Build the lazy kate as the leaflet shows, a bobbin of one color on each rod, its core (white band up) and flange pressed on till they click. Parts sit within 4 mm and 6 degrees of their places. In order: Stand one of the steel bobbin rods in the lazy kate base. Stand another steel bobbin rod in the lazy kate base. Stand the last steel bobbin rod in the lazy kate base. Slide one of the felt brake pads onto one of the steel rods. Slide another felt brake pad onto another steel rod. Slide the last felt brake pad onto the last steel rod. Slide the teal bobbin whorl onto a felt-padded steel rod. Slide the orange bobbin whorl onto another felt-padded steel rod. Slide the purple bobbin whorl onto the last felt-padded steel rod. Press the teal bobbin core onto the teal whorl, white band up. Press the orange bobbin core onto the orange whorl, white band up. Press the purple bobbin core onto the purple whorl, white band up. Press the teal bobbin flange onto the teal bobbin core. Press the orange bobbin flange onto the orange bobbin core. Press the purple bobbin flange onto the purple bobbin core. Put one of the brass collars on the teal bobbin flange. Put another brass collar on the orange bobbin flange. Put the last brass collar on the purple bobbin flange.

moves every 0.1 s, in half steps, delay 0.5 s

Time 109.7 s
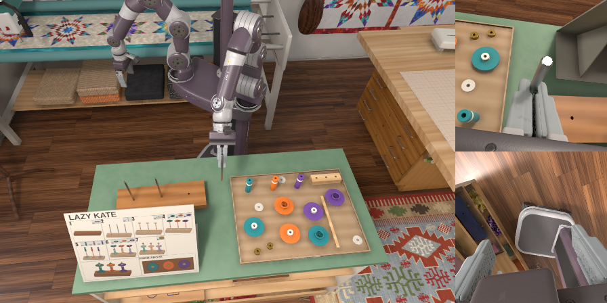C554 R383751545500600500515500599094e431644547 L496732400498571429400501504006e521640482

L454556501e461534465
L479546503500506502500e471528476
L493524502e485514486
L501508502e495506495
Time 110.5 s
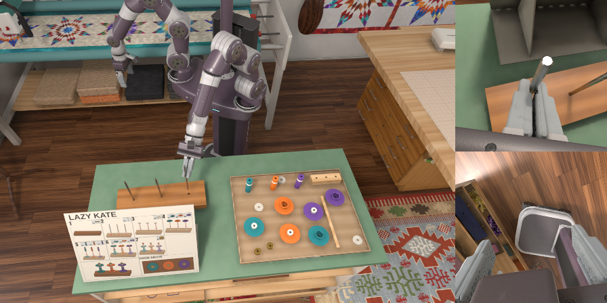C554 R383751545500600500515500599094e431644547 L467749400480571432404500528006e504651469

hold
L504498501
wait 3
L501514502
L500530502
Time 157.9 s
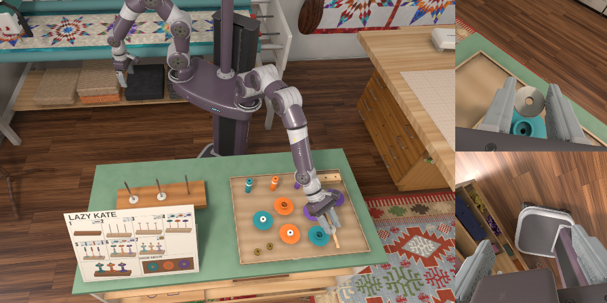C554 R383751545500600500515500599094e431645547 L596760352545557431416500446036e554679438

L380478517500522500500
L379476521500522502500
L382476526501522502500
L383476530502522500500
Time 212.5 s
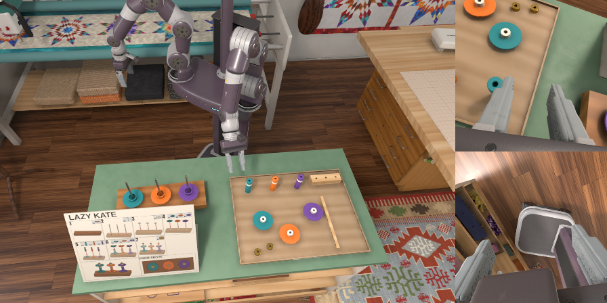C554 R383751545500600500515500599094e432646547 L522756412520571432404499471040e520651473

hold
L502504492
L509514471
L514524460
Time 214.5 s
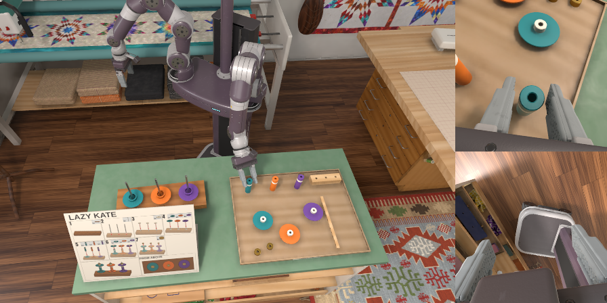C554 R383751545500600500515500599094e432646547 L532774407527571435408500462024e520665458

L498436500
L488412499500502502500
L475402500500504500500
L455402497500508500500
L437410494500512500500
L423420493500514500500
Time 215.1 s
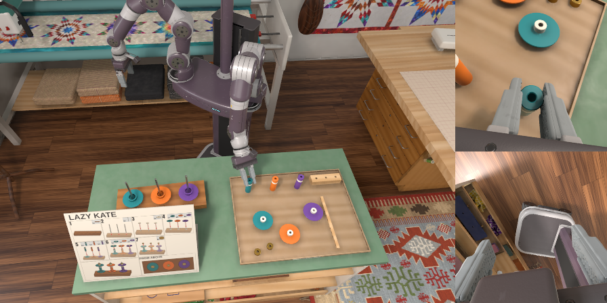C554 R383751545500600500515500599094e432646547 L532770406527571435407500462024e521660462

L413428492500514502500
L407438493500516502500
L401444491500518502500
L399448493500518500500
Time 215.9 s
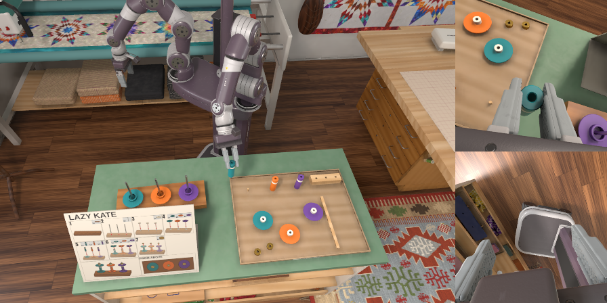C554 R383752545500600500515500599094e432646547 L507736405517571431403500476024e519641482

L396460496500518502500
L393462497500520502500
L391462499500520502500
L391464499500520502500
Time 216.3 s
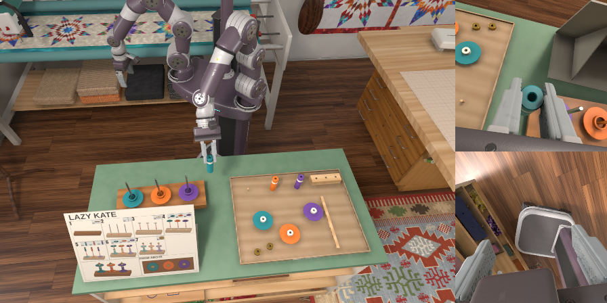C554 R383752545500600500515500599094e432646547 L485726403509571430401501488024e515640483

L390466501500520502500
L390470501498520501500
L390474501498520501500
L390484501500520502500
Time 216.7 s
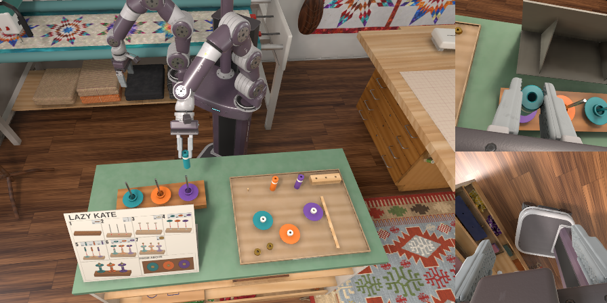C554 R383752545500600500515500599094e432646547 L463718403499571430400501501024e508642481

L396498502500518502500
L415516503498516501500
L437532503498512501500
L463540501500508502500
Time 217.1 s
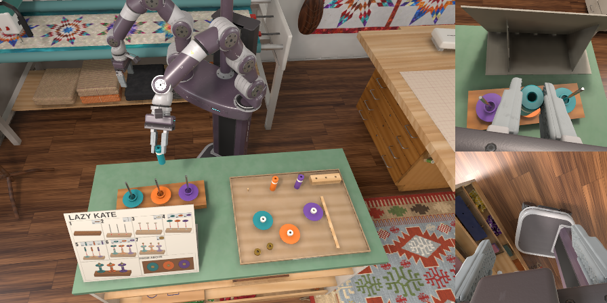C554 R383752545500600500515500599094e432646547 L440712403490571430401501515024e498646479

L483540502
L498524501500502502500
L501508502
hold
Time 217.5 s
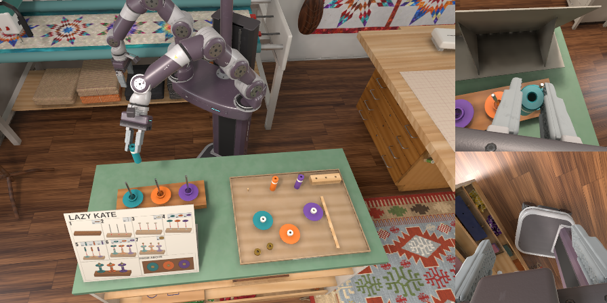C554 R383752545500600500515500599094e432646547 L420714403482571432403501526024e487654475

hold
L497504481
L489512462
L484516448
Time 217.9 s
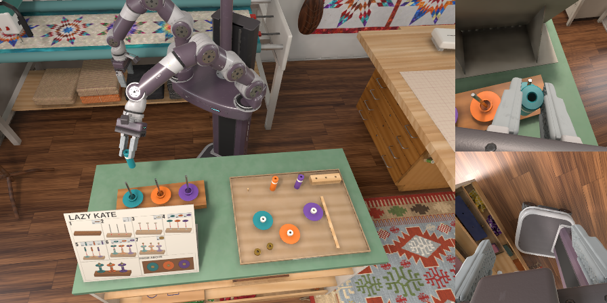C554 R383752545500600500515500599094e433646547 L416721403480571432404500528024e484656474

L483516446
L487512455
L491508469
L496506484
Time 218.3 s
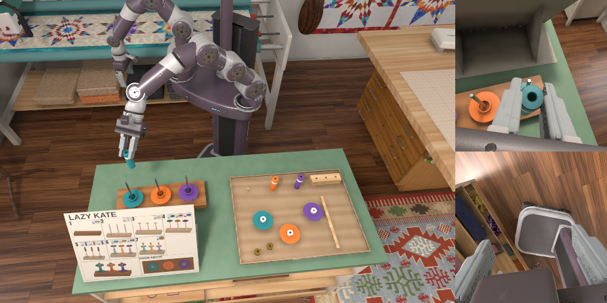C554 R383752545500600500515500599094e432646547 L415722401480571432404500528024e482659472

L499508496
L502508500
L504508501
L504508501
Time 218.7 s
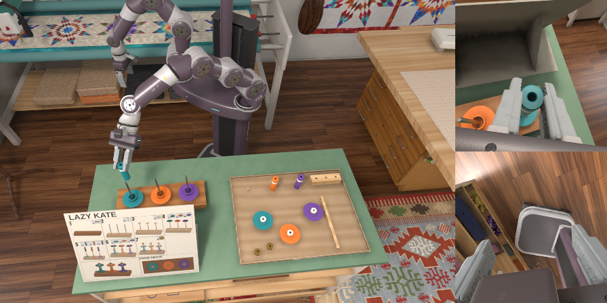C554 R383752545500600500515500599094e433646547 L411726390480571433404500528024e478666466

L504506501
hold
hold
hold
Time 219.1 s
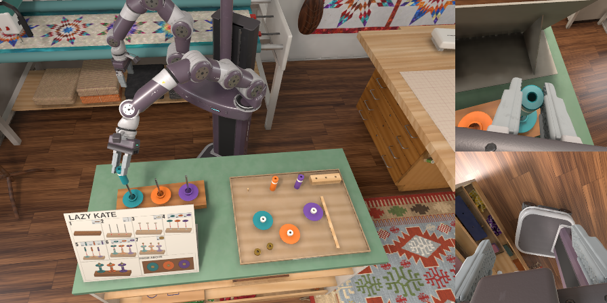C554 R383752545500600500515500599094e433646547 L410728389480571432404500528024e478667465

hold
L501526502
L500554502
L498570501
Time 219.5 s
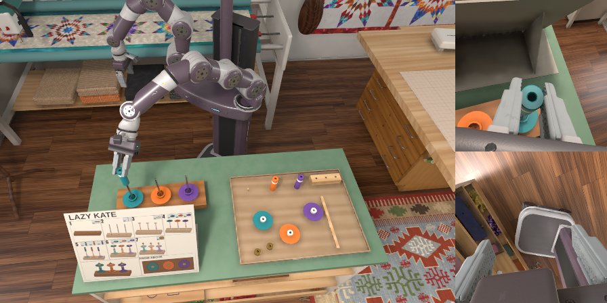C554 R383752545500600500515500599094e432646547 L411729389480571432404500528024e478668465

L497572503
L499572504
L499570504
L500562502
L501554502
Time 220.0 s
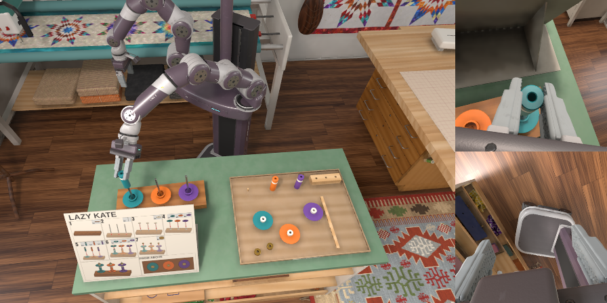C554 R383752545500600500515500599094e432646547 L410738389480571432404500528024e475671464

L502536500
L502526500
L502520500
L502520500
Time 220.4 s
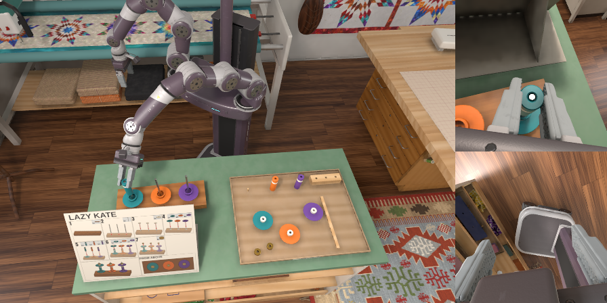C554 R383752545500600500515500599094e433646547 L409753390480571432404500528024e472679462

L502518500
L502524500
hold
hold
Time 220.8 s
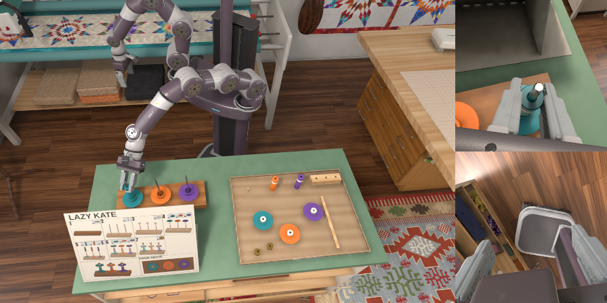C554 R383752545500600500515500599094e432646547 L409760390480571432404500528024e470683461

L500516498
L500508498
L502504499
L502500499
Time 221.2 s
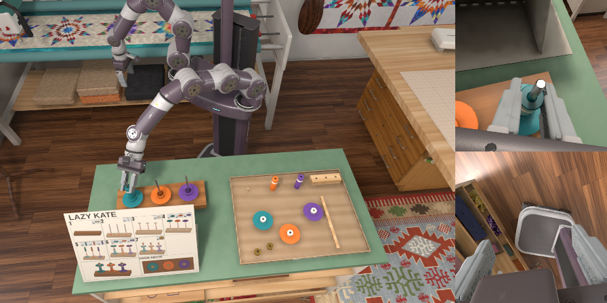C554 R383751546500600500515500599094e432646547 L409761390480570431404501528024e469684461

hold
L502498500
hold
hold
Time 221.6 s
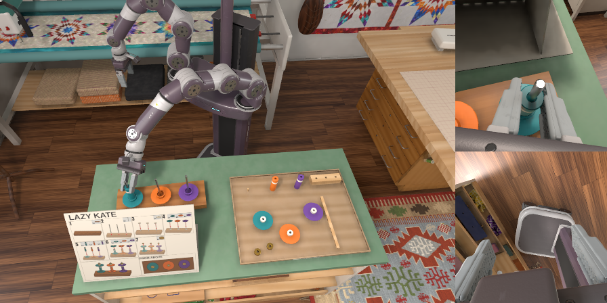C554 R383752545500600500515500599094e432646547 L409761390480570432404501528024e470683461

L502498500501500502515
hold
hold
hold
L502482500
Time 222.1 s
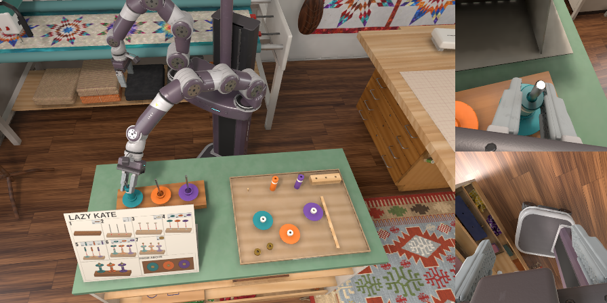C554 R383752545500600500515500599094e432646547 L409761390480571432404501528024e470683461

L502452500
L504422501
L504404501
L504410501
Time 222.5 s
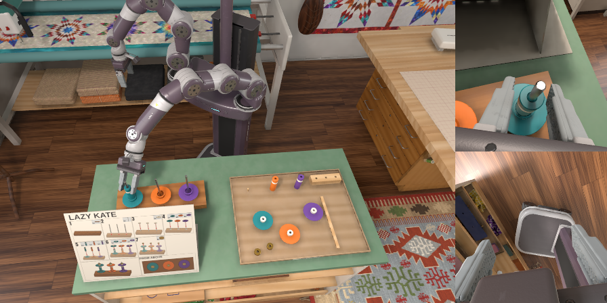C554 R383752545500600500515500599094e433646547 L409761390480571432404500528039e470683461

L504430499
L502456499
L502480500
L502494500498500500500
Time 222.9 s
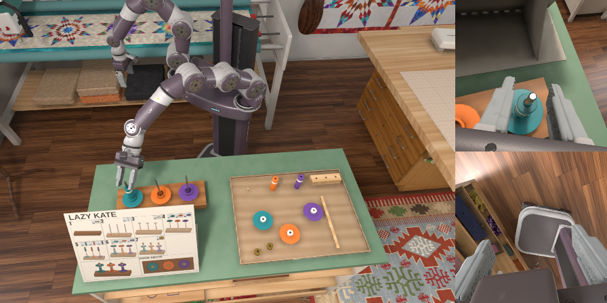C554 R383752545500600500515500599094e433646547 L409747390479571432404499529039e473675463

L504498501
hold
hold
hold
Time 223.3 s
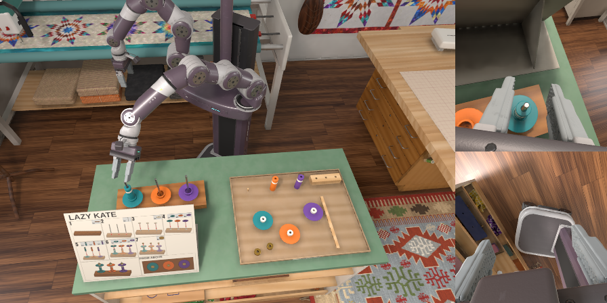C554 R383752545500600500515500599094e432646547 L409737390480571433404499528039e475671464

L536498503500494500500
L572498508500488500500
L602498514502482500500
L616498515502480500500
L622502515500478498500
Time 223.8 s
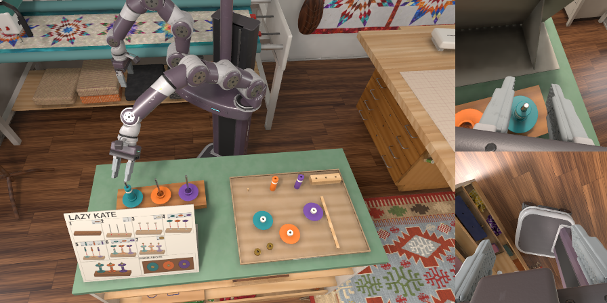C554 R383752545500600500515500599094e433646547 L409737390480571432404500529039e475671465

L622506517500478498500
L622508517502476499500
L623508519502476499500
L623510519502476499500
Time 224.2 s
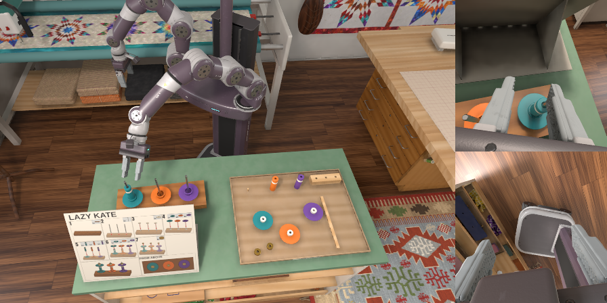C554 R383752545500600500515500599094e432646547 L424737392486571431402499520039e484661467

Re500502500 L623512519500476498500e541472508
L623514519500476498500
L623516521500476498500
L623520521500478498500
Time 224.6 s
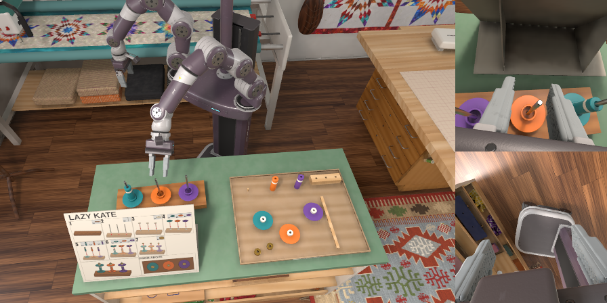C554 R383752545500600500515500599094e432646547 L452738395498571429400499502039e495653471

L620520522500478498500
L620520522502476500500
L620522524502476500500
L620526524500476498500
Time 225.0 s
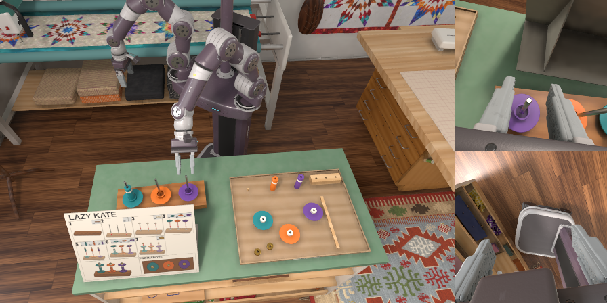C554 R383752545500600500515500599094e432646547 L474740399508571430401500488039e504648473

Re500502500 L618526524500476498500e529502491
L618528524500478498500
L617530526500478498500
L617532528500478498500
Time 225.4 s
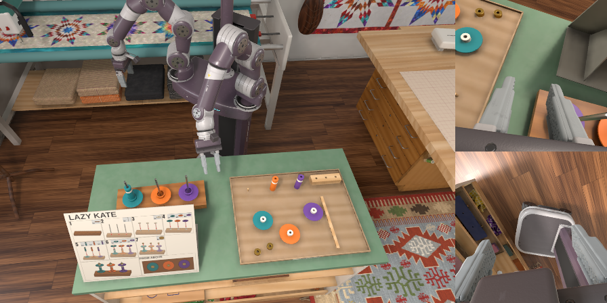C554 R383752545500600500515500599094e432646547 L499745403518571432404499473039e513646475

L615530527500478498500
L609532528500478498500
L601532526500478498500
L581526521500482498500
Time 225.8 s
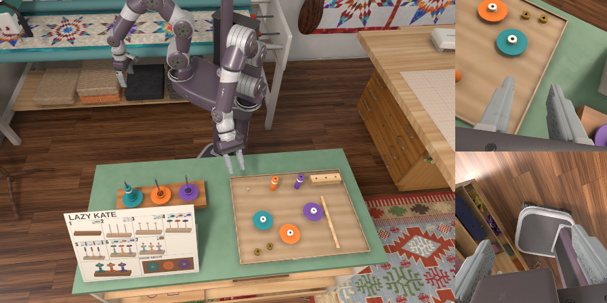C554 R383752545500600500515500599094e433646547 L523750408529571436409499459039e520648473

L560518515500488500500
L532510510
hold
L502500500500498498500
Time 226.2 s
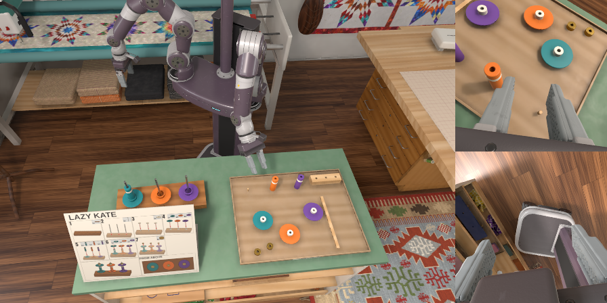C554 R383751545500600500515500599094e433646547 L546757414538571441416500445039e528651470

hold
hold
hold
hold
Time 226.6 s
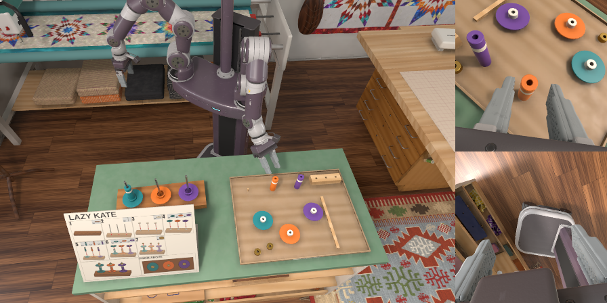C554 R383751545500600500515500599094e433646547 L556761416542571443420499440039e531653469

Re510512501 L513510483e507516496
L523522467
L522530469
L515528481
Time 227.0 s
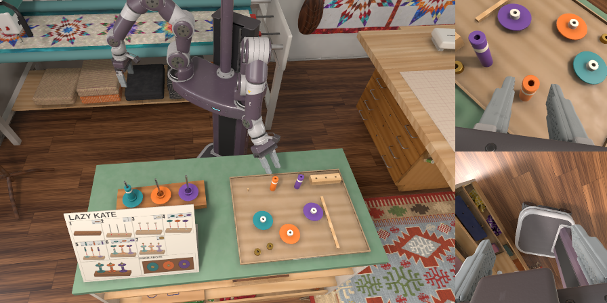C554 R383751545500600500515500599094e433646547 L556761416543571444421500439039e531653469

L506530491
L503530497
L502532500
L502528499
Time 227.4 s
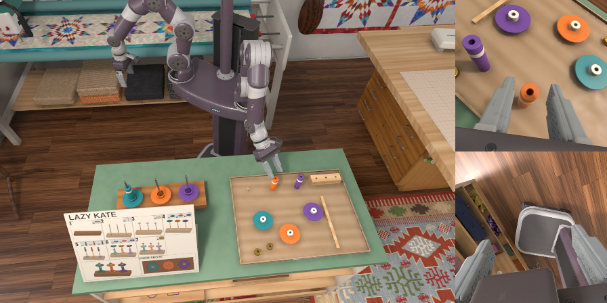C554 R383751545500600500515500599094e434648547 L560765411543571444421500439039e533658465

L500516500
L500504500
hold
L500500502500500500461
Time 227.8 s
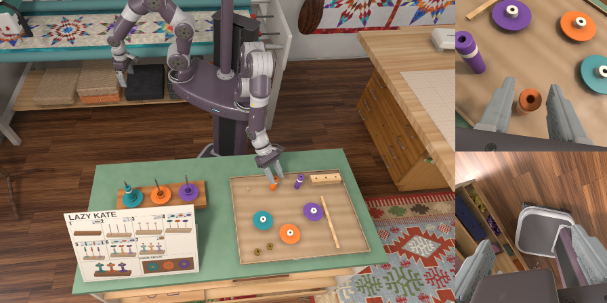C554 R383751545500600500515500599094e434648547 L561772410543571444421500439039e534663459

hold
hold
hold
hold
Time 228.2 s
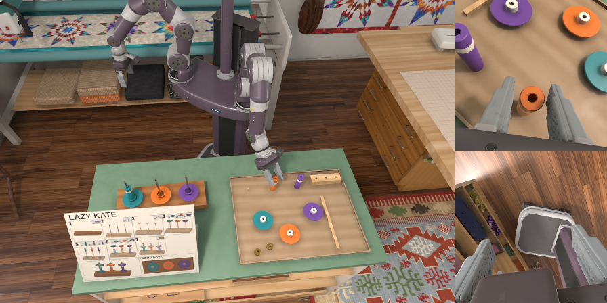C554 R383751545500600500515500599094e434648547 L561774410543571444421500439039e534665458

hold
L500470500
L498438500
L488410499500504500500
L472402497500508500500
L450406495500512500500
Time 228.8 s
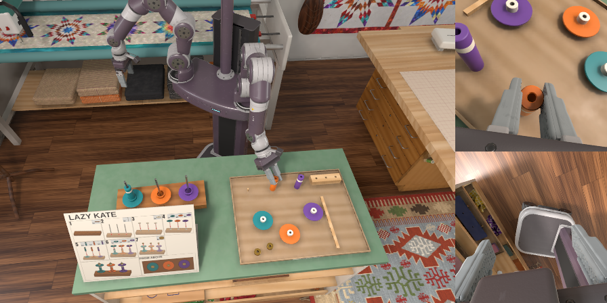C554 R383752545500600500515500599094e434648547 L561774410543571444421500439024e534665458

L430418490500516500500
L414432488500520500500
L402446487500524502500
L396456488500526502500
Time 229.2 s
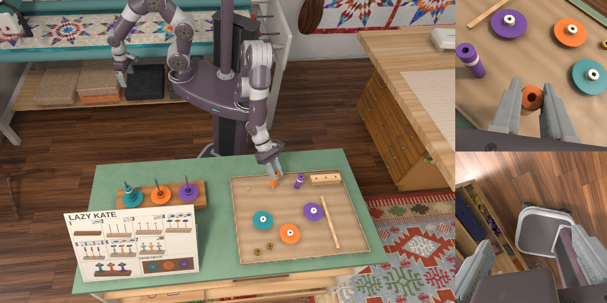C554 R383751545500600500515500599094e434648547 L558758409541571443419500442024e532653470

L391462489500526502500
L389466488500528502500
L389468490500528502500
L390470493500528502500
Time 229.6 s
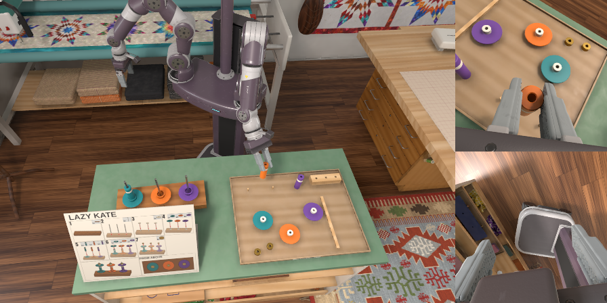C554 R383752545500600500515500599094e434648547 L541743408534571438412501453024e528644481

L390470495500528502500
L389468496500528502500
L389468498500526500500
L389468498500526500500
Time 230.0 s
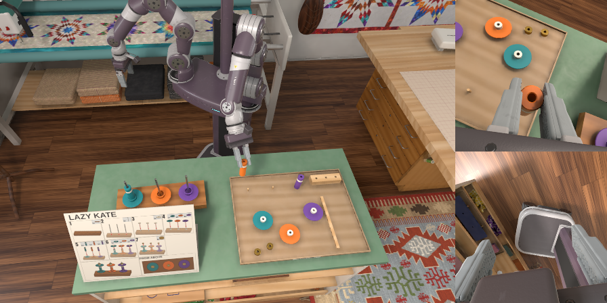C554 R383752545500600500515500599094e434648547 L518736406522571433405500470024e524642484

L388470500500528502500
L388470502500528502500
L389468505500528502500
L389468507500526502500
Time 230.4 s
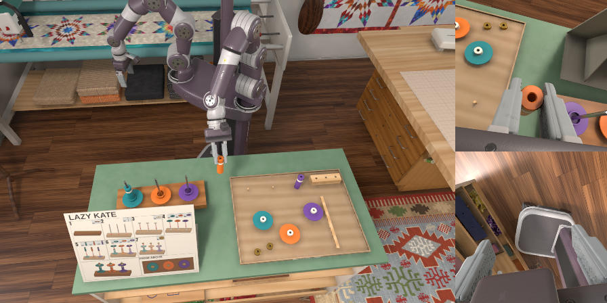C554 R383752545500600500515500599094e434648547 L495730405509571430401501488024e520641485

L389472507500526502500
L398478505500526502500
L410484504500522502500
L433494504500516502500
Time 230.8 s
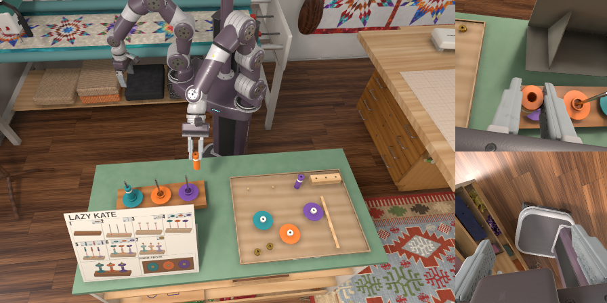C554 R383752545500600500515500599094e434648547 L469723405494571430400501509024e514641484

L458502504500512502500
L481502501
hold
hold
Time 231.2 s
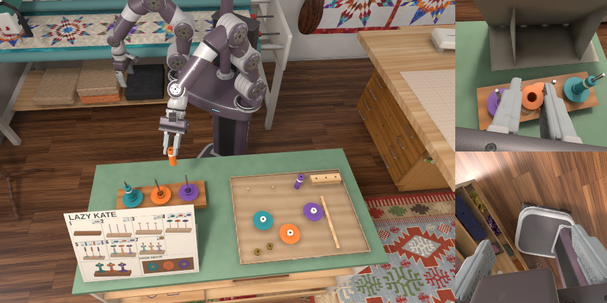C554 R383752545500600500515500599094e434648547 L448720406483571432403501525024e507643482

hold
L494506482
L485512463
L480516449
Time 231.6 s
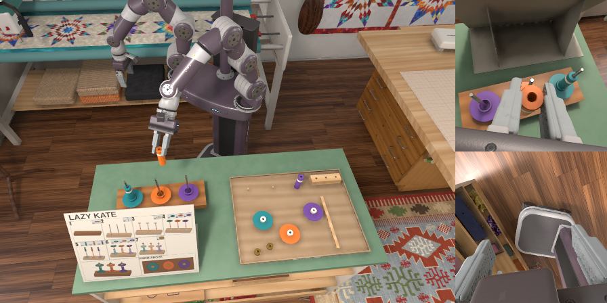C554 R383752545500600500515500599094e434648547 L444721407480571433404500529024e504644481

L478516447
L482514456
L490510468
L496506484
L501506496
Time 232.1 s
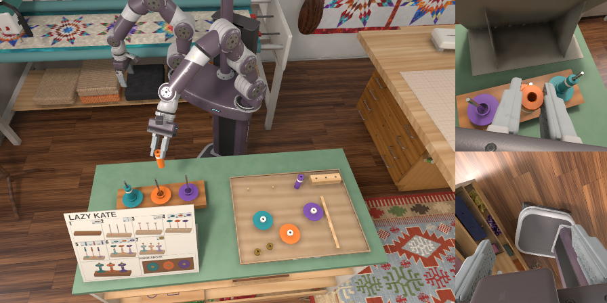C554 R383752545500600500515500599094e434648547 L441723400480571433404500528024e500647476

L502508500
L502508500
L502508500
L503508503
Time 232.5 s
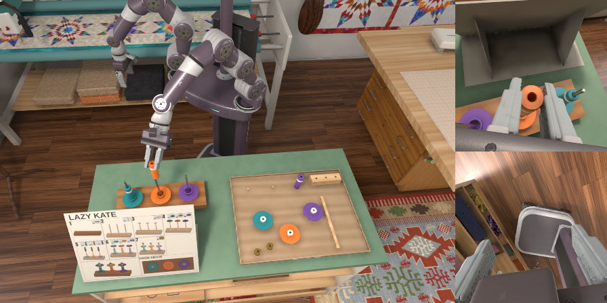C554 R383752545500600500515500599094e434648547 L438726393480571433404500529024e496651471

hold
hold
hold
L502498500
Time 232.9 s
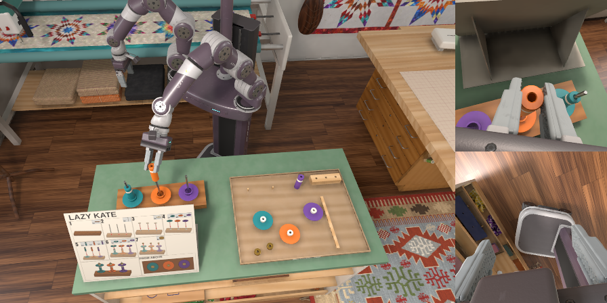C554 R383752545500600500515500599094e434648547 L438728393480571433404500529024e496652471

L502502500
L502526500
L501552502
L501566502
L501572504
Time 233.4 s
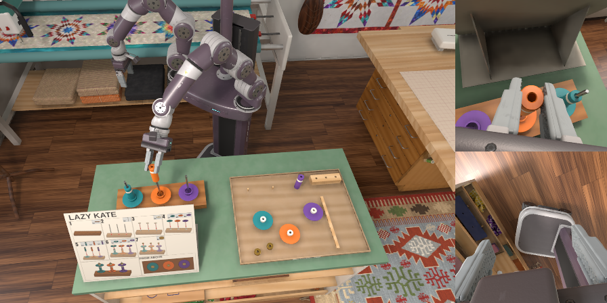C554 R383752545500600500515500599094e434648547 L438729393480571433404500529024e495652471

L501574504
L501570504
L501562504
L503552503
